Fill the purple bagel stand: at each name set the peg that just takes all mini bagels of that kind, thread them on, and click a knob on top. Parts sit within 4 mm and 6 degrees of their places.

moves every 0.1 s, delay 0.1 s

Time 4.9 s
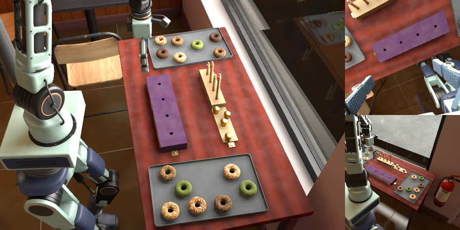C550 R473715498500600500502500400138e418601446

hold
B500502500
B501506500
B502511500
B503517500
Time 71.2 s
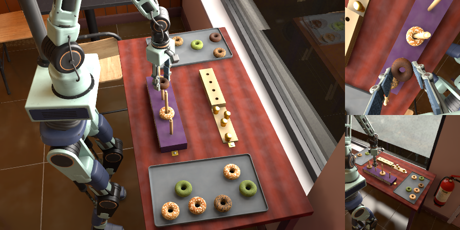C550 R488745498500600500440500420051e437603491

R500513499
R500519499
R500523500
R500526500
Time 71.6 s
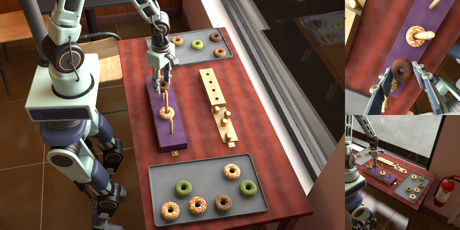C550 R488750497500600500440500420051e442606493

R500527500e524514509
R500523499e521513506
R500516500501500500515e515509502
R500508500
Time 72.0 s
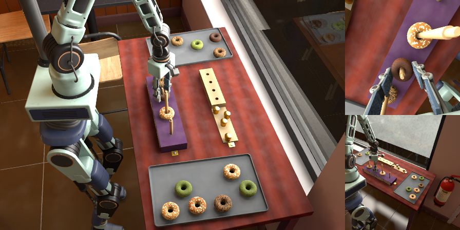C550 R488761497500600499440499420051e452611497

hold
R500500500
hold
hold
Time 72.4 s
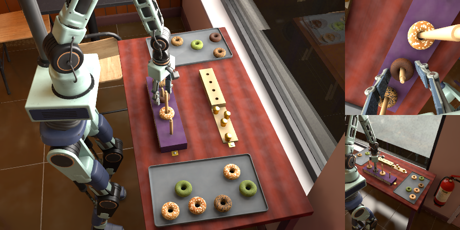C550 R488764497500600500440500420066e454613497

R500491500
R500481500500500500504
R500468497
R501458493
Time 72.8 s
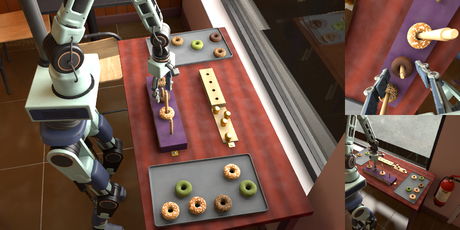C550 R488758497500600501440500420070e450610496

R503453485
R505453478
R506456471499500500500
R507461465
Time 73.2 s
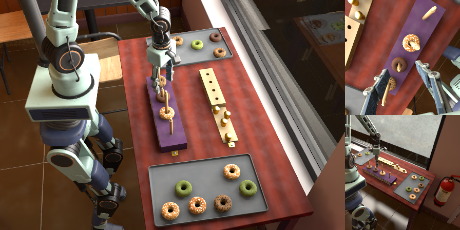C550 R489738490500600501440501420070e434602487

R508473457
R510487451
R510501449
R511511449
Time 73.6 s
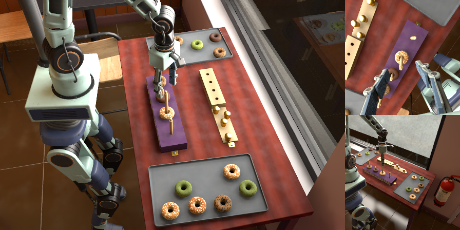C550 R492728471500600501440501420070e427599479

R510517450
R510520449
R509521450500500500500
R510521450
